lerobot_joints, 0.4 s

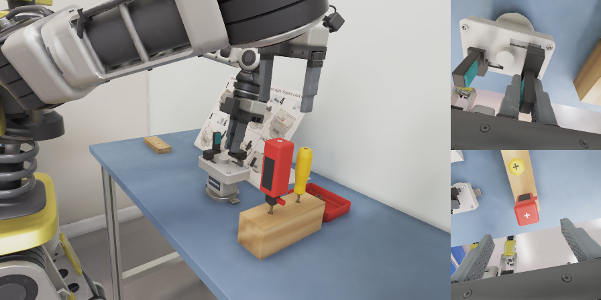R joints 119 55 -98 101 -71 102 -140, 419 -262 1154, 0 0 -100, 12 -99 0, 90. L joints 98 -5 -104 61 117 -86 69, 435 -77 1001, -24 -3 -97, 11 -99 0, 14. Torso joints 454. Base. Camera 46 -682 1256, 49 80 -35, 86 -50 6
{"right_j1.pos": 119.0, "right_j2.pos": 55.2, "right_j3.pos": -98.1, "right_j4.pos": 101.4, "right_j5.pos": -70.6, "right_j6.pos": 102.1, "right_j7.pos": -139.8, "right_grip.pos": 82, "left_j1.pos": 97.8, "left_j2.pos": -5.0, "left_j3.pos": -103.9, "left_j4.pos": 61.1, "left_j5.pos": 117.0, "left_j6.pos": -85.9, "left_j7.pos": 69.1, "left_grip.pos": 13, "t1.pos": 454.3, "forward.pos": 0.0, "left.pos": 0.0, "turn_left.pos": 0.0}

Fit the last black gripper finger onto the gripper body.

{"right_j1.pos": 118.9, "right_j2.pos": 55.2, "right_j3.pos": -98.1, "right_j4.pos": 101.4, "right_j5.pos": -70.6, "right_j6.pos": 102.1, "right_j7.pos": -139.8, "right_grip.pos": 82, "left_j1.pos": 97.0, "left_j2.pos": -5.1, "left_j3.pos": -104.2, "left_j4.pos": 61.1, "left_j5.pos": 116.5, "left_j6.pos": -85.4, "left_j7.pos": 69.0, "left_grip.pos": 0, "t1.pos": 454.3, "forward.pos": 0.0, "left.pos": 0.0, "turn_left.pos": 0.0}
